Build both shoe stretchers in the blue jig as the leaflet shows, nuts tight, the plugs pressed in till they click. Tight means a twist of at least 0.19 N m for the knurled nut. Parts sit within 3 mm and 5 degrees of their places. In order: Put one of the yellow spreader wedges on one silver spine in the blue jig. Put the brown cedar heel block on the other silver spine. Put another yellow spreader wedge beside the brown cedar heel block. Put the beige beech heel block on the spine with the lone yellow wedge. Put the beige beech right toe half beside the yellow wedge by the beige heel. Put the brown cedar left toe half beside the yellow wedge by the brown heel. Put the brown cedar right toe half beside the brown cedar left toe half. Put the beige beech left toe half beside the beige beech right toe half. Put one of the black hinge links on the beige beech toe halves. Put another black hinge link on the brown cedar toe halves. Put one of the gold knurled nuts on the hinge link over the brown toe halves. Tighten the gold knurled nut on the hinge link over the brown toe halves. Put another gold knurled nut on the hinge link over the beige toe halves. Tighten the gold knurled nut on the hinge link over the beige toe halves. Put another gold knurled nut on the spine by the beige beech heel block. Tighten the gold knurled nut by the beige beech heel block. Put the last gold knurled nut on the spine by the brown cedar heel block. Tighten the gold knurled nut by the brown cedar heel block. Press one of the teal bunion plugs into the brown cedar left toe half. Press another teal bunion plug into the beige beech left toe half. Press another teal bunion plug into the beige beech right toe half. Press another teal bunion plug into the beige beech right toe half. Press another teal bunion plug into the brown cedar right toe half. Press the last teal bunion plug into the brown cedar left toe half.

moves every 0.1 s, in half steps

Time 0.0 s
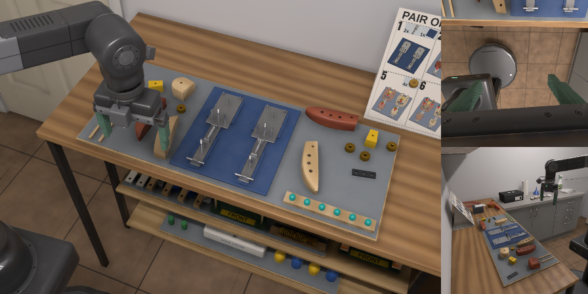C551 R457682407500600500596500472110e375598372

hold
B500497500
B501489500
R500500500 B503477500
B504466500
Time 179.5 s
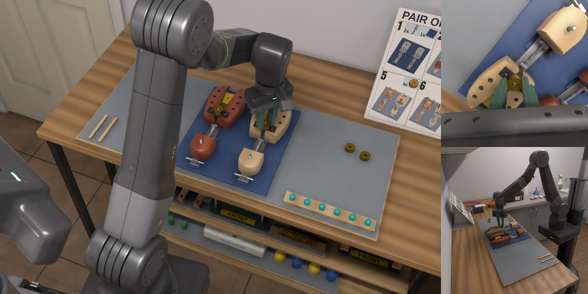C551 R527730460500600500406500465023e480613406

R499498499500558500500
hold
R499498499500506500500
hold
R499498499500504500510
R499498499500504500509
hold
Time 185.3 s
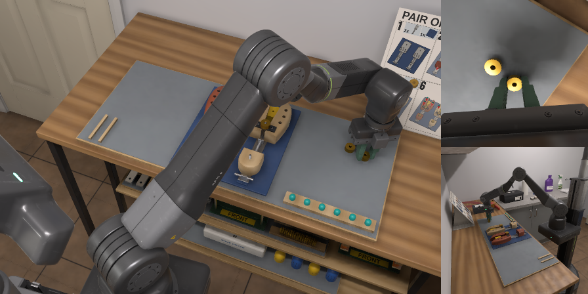C551 R590743444500600500599500513022e519636409

hold
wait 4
R494480497500498500500
R487460496500490500500
R456444493500462500500
R421440489500434500500
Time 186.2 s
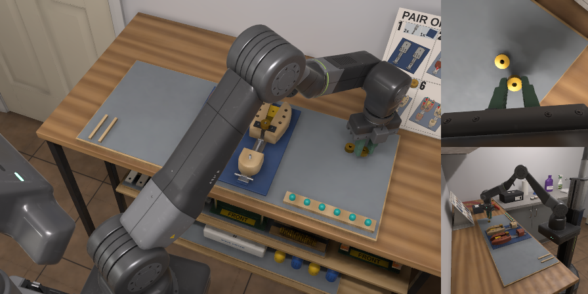C551 R586736443500600500596500527022e515630406

R399442487500416500500
R390450485500406500500
R389458483500404500500
R389462483499404501500
R389464483499402501500
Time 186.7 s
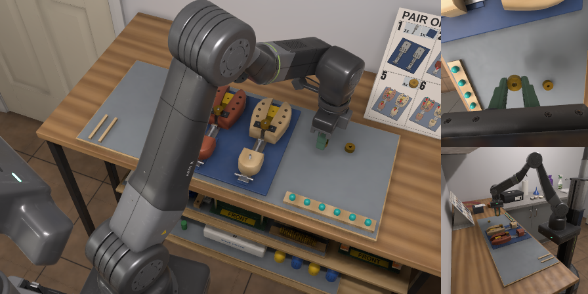C551 R557723439500600500541500591022e492613397

R389468483500402500500
R386474484500402500500
R389478483499404501500
R396486485500410503500
R407496487501418501500
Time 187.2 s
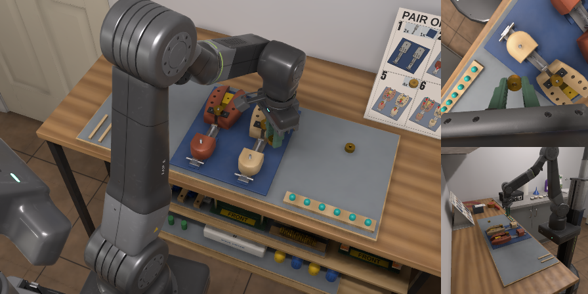C551 R527717435500600500452500588022e472603384

R431502490500438500500
R457506494499462501500
R480506498500482503500
hold
hold
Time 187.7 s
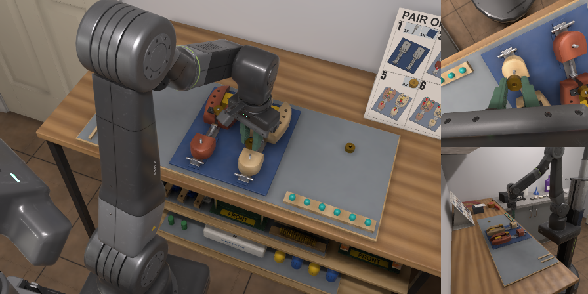C551 R516718434499600500426499567022e467601381

hold
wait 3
R500500500
hold
hold
hold
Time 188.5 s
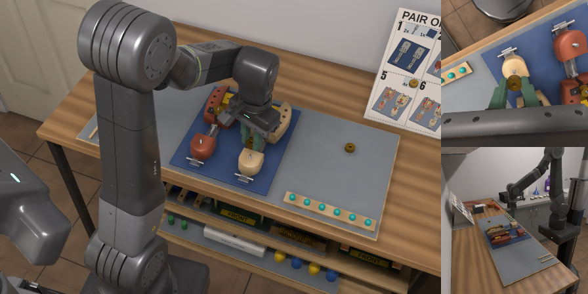C551 R516718434499600500426499567022e468601381

R499512499
R499524499500500497500
R499528499
R499528499
R499524499
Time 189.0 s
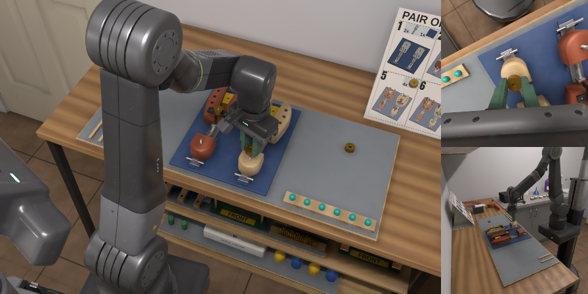C551 R516725434500600500426500567022e469602385

R499518499
R499512499
R499508499
R500508497
R499508499
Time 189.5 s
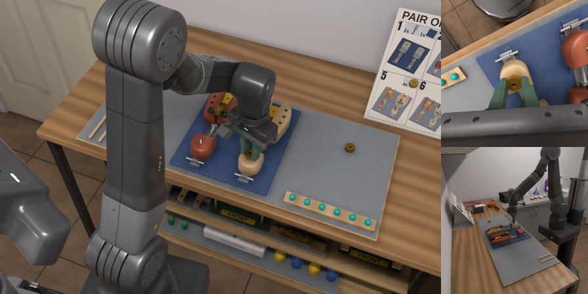C551 R516728434500600500426500567022e471603387

R500508500
R500508500
hold
R499502499
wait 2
R499502499500546500500
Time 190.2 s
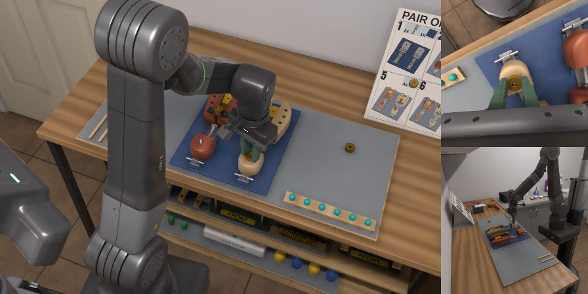C551 R516729434501600500426500567022e471604388

R499502499500592500500
R499502499500608500500
R499502499500610500500
R499502499500610500500
R499502499500610500500
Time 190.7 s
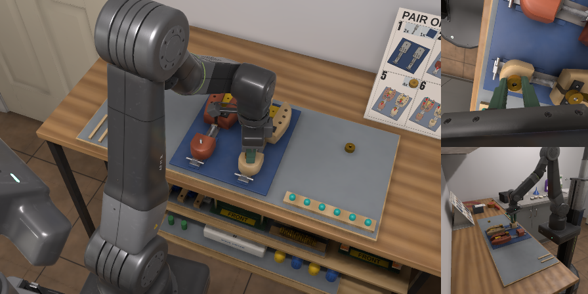C551 R516729434500600500513500599022e471604388

R499502499500610500500
R499502499500610500500
R499502499500610500500
R499502499500610500500
R499502499500612500500
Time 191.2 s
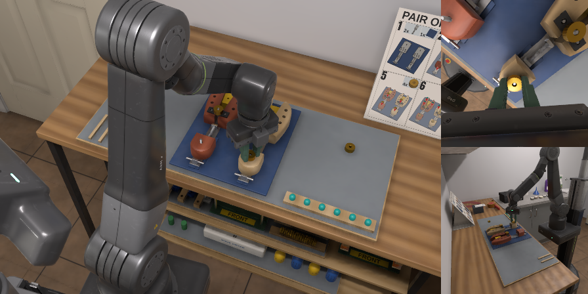C551 R516729434500600499592500539022e472604388

R499502499500612500500
R499502499500610500500
R499502499500610500500
R499502499500610500500
R499502499500610500500
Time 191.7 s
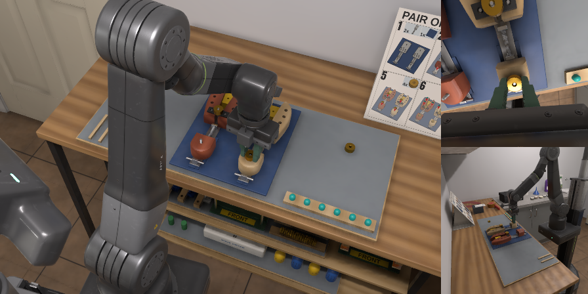C551 R516730434499600500580500439022e472604388

R499502499500610500500
R499500499500610500500
R499500499500610500500
R499500499500610500500
R499500499500608500500
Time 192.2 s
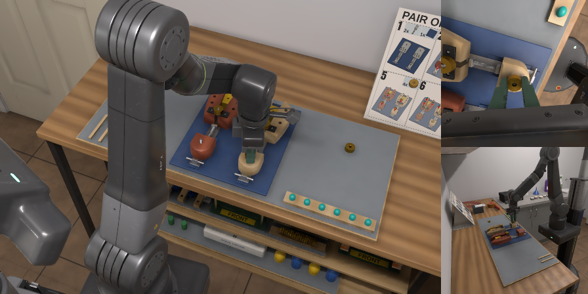C551 R516730434500600500487500401022e472604388

R499500499500608500500
R499500499500610500500
R499500499500610500500
R499500499500608500500
R499500499500608500500
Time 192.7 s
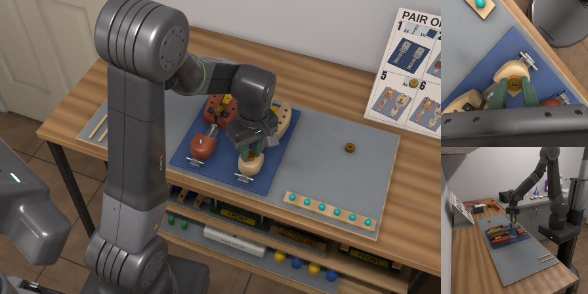C551 R516730434500600500408500461022e471604388

R499500499500608500500
R499500499500602500510
R499500499500562500508
R499500499500520500500
hold
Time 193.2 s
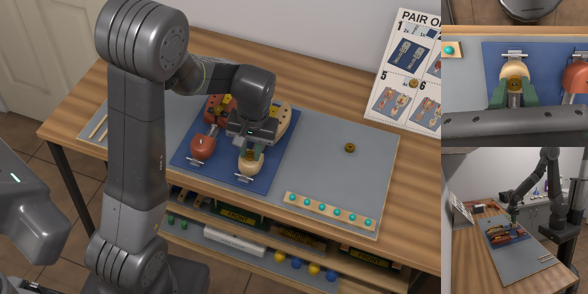C551 R516730434500600500404500530032e471604388

R499500499500500500500
hold
R500500500500492500500
R500498500500454500500
R499498499500412500500
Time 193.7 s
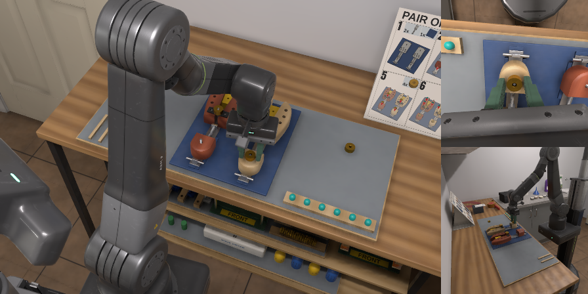C551 R516730434500600500401500515030e472604388

R499500499500394500500
R499500499500392500500
R499498499500392500500
R499498499500392500500
R499500499500390500500
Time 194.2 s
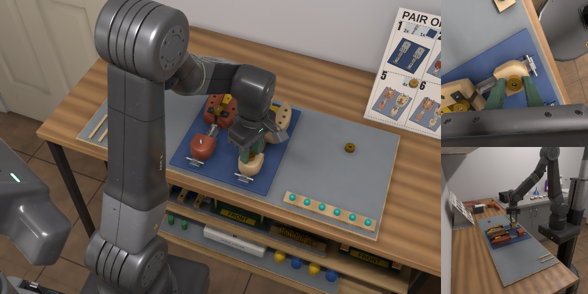C551 R516730434500600500436500423030e471604388

R500500500500390500500
R500498500500392500500
R499498499500392500500
R499500499500392500500
R499500499500390500500
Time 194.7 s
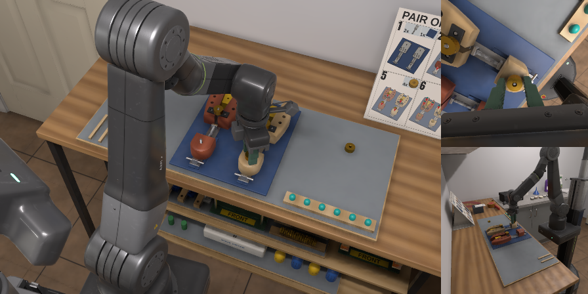C551 R516730434500600500535500406030e472604388

R499498499500390500500
R500498497500392500500
R501500499500392500500
R500500500499390499500
R499500499499390499500
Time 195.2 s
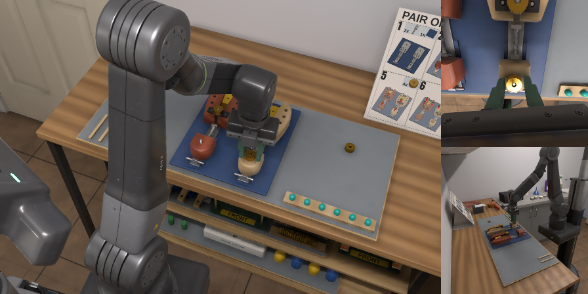C551 R516730434500600500599500484030e472604389

R499498499500392500500
R499498499500392500500
R499500499500392500500
R499500499500392500500
R500498500500390500500
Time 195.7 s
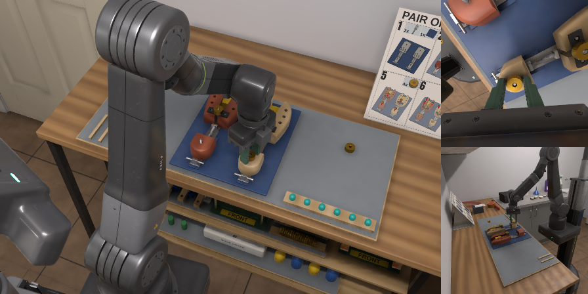C551 R516730434500600500564500577030e472604388

R500498500500390500500
R499500499500392500500
R499500499500392500500
R499498499500390500500
R499498499500390500500
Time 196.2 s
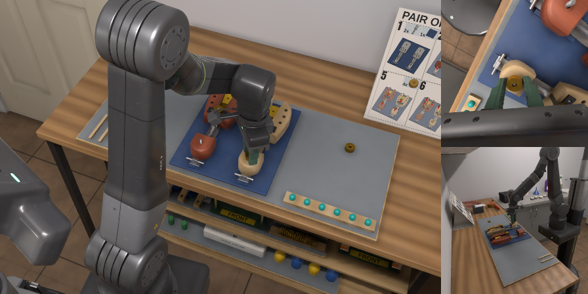C551 R516730434500600500464500593030e472604388

R499500499501400501500
R500500500501438501500
hold
R499498499
R499498499500500500470
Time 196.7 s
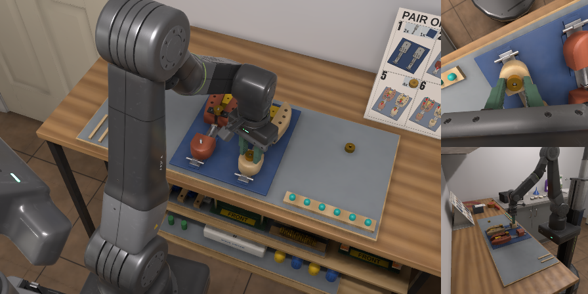C551 R516730434500600500425500566030e472604388

hold
R499500499
hold
hold
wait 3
R499500499500546500500
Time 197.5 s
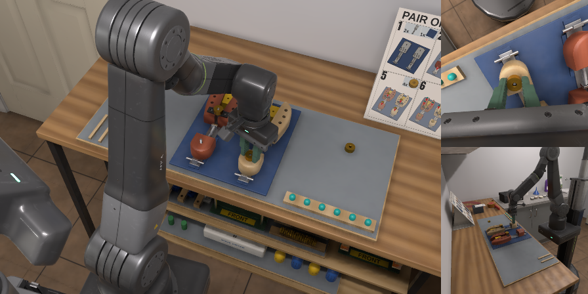C551 R516730434500600500425500566024e472604388

R499500499500594500500
R499500499500608500500
R499500499500608500500
R499500499500608500500
R499500499500608500500
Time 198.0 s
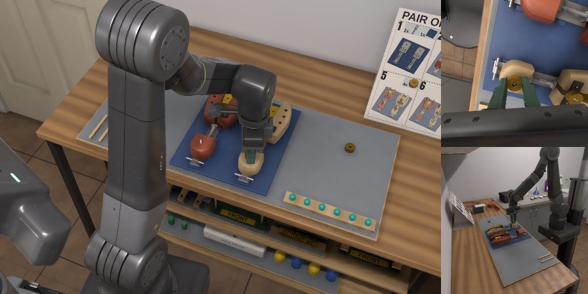C551 R516730434500600500512500599024e472604388

R499500499500610500500
R499500499500610500500
R499500499500608500500
R499500499500608500500
R499500499500610500500
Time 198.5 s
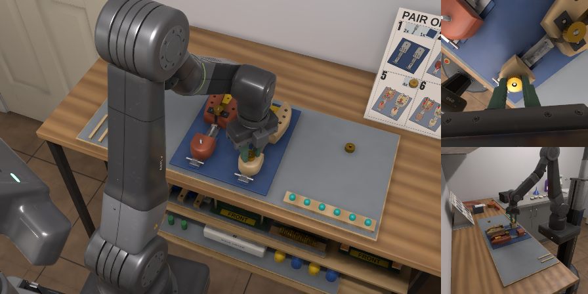C551 R516730434500600500592500539024e472604388

R499500499499610501500
R499500499499608501500
R499500499500608500500
R499500499500610500500
R499500499500610500500
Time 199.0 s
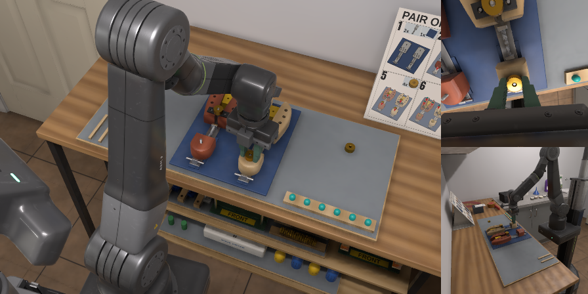C551 R516730434500600500580500440024e472604388

R499500499500608500500
R499500499500608500500
R499500499500610500500
R499500499500610500500
R499500499500608500500
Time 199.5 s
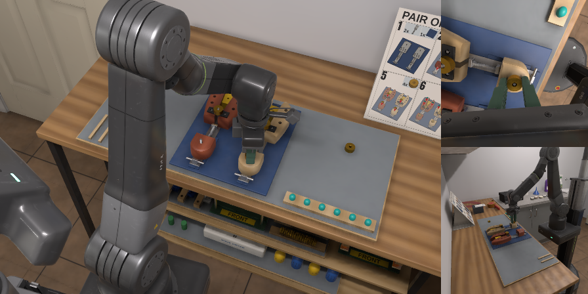C551 R516730434500600500487500401024e472604388

R499500499500608500500
R499500499500610500500
R499500499500610500500
R499498499500608500500
R499498499500608500500
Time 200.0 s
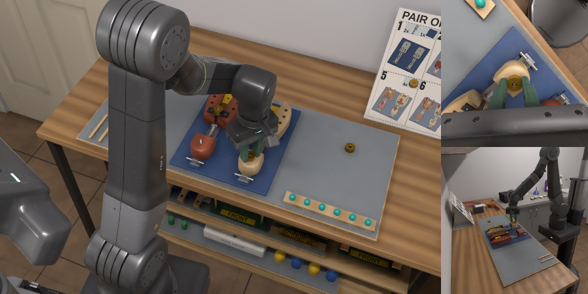C551 R516730434500600500408500461024e472604388

R499498499500610500500
R499498499500602500510
R499498499500562500507
R499498499500522500500
hold
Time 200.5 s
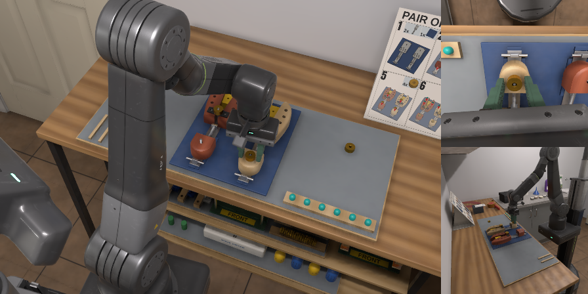C551 R516730434500600500405500530034e472604388

R499500499500492500500
R499500499500452500500
R499500499500412500500
R500498500500394500500
R500498500500392500500
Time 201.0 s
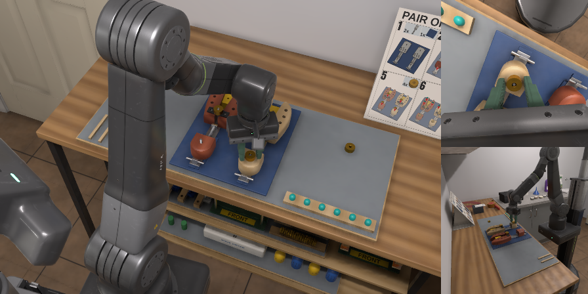C551 R516730434500600500403500475031e472604388

R499500499500392500500
R499500499500390500500
R499500499500390500500
R499498499500392500500
R499498499500392500500
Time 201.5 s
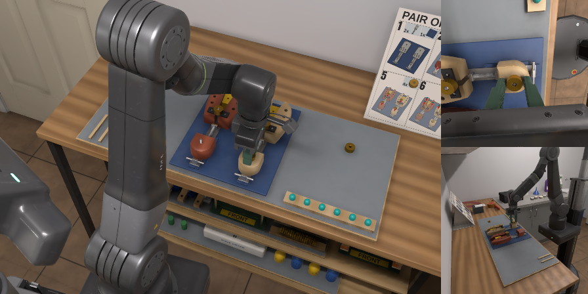C551 R516730434500600500473500404031e472604389

R499500499500390500500
R500500500500390500500
R500500500500392500500
R499498499500392500500
R499498499500392500500
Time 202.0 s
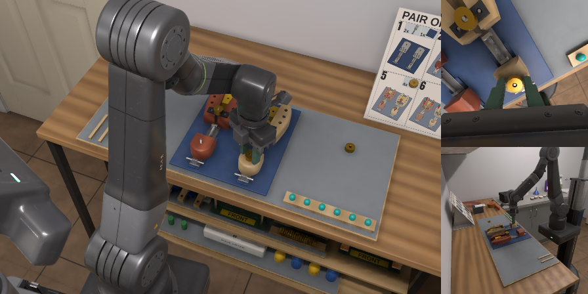C551 R516730434500600500570500429031e472604389

R499500499500390500500
R500500497500390500500
R500500497500392500500
R499498499500392500500
R499498499500392500500
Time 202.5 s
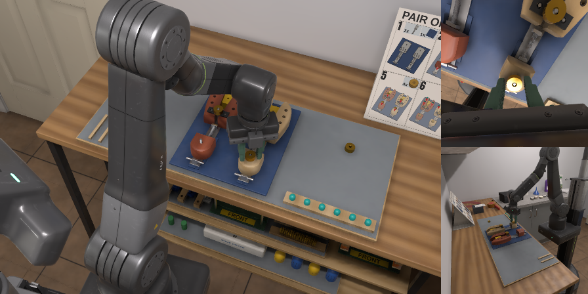C551 R516730434500600500597500525031e472604388

R500498500500390500500
R500500500500390500500
R499500499500392500500
R499500499500392500500
R499498499501390499500
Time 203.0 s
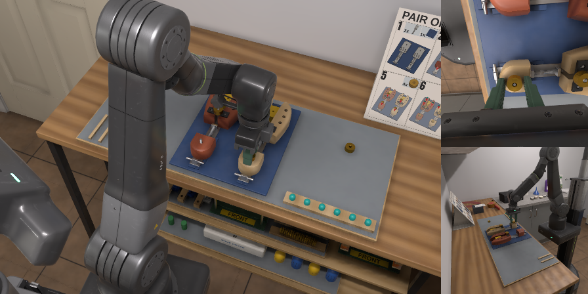C551 R516730434500600500526500596031e472604389

R500498500501390499500
R499500499500392500500
R499500499500392500500
R499498499500400500500
R499498499500438500500
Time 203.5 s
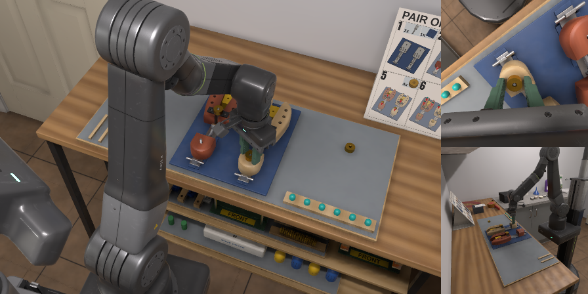C551 R516730434500600500432500573031e472604388

R500500500500478500500
hold
R499500499500500500469
hold
R499498499
hold
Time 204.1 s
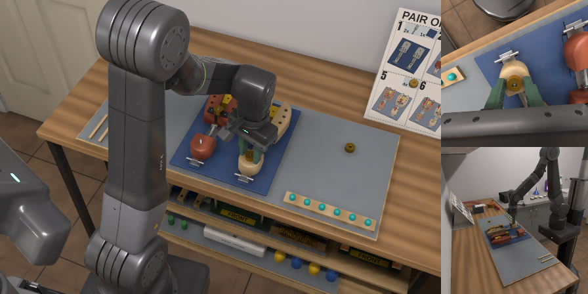C551 R516730434500600500425500566027e472604389

hold
hold
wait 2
R499500499500548500500
R499500499500594500500
R499500499500608500500
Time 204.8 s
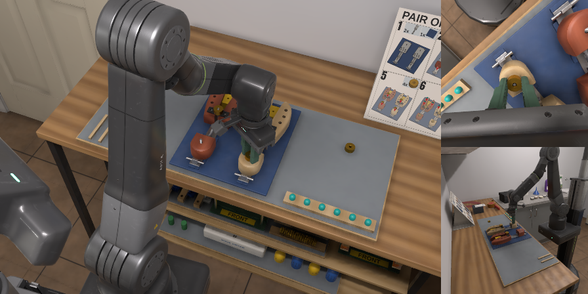C551 R516730434500600500452500588022e472604389

R499500499500608500500
R499500499500608500500
R499500499500608500500
R499500499500610500500
R499498499500610500500
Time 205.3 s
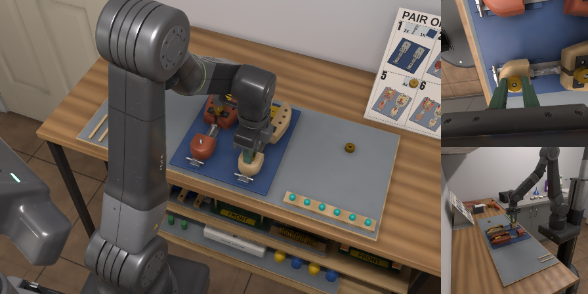C551 R516730434500600500552500585022e472604389

R499498499500608500500
R499500499500608500500
R499498499500610500500
R499498499500610500500
R499498499500608500500
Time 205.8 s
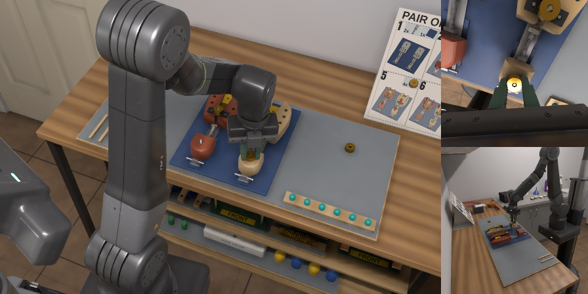C551 R516730434500600500600500498022e472604389

R499498499500608500500
R499498499500610500500
R499498499500610500500
R499498499500608500500
R499498499500608500500
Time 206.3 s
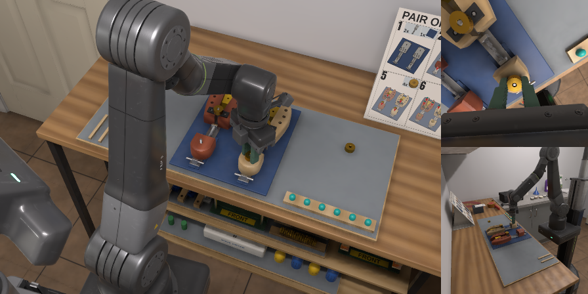C551 R516730434500600500548500412022e472604389

R499498499500610500500
R499498499500610500500
R499498499500608500500
R499498499500608500500
R499498499500610500500
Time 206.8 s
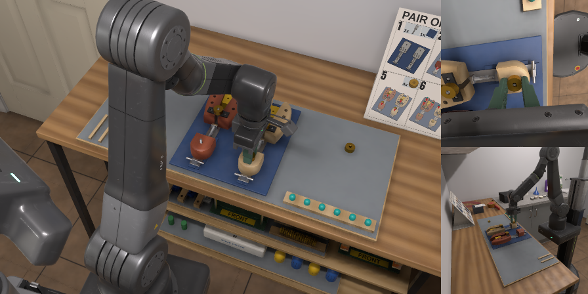C551 R516730434500600500448500414022e472604389

R499498499500610500500
R499498499500608500500
R499498499500608500500
R499498499500610500500
R499498499500602500510
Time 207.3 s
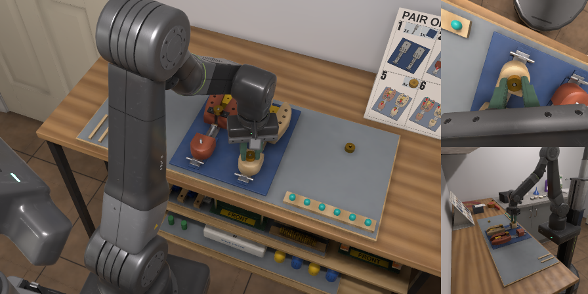C551 R516730434500600500400500502022e472604389

R499498499500562500508
R499498499500520500500
hold
R500498500500492500500
R500500500500454500500
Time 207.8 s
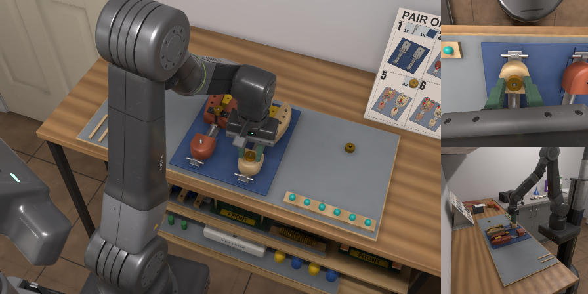C551 R516730434500600500404500527030e472604389

R499500499500412500500
R499500499500394500500
R499498499500392500500
R499498499500392500500
R499500499500392500500
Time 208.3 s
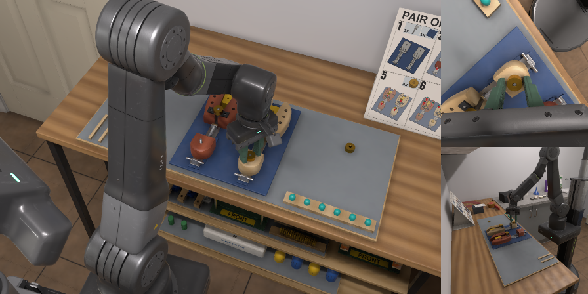C551 R516730434500600500422500438030e472604389

R499500499500390500500
R499500499500390500500
R499498499500392500500
R499498499500392500500
R500500500500390500500
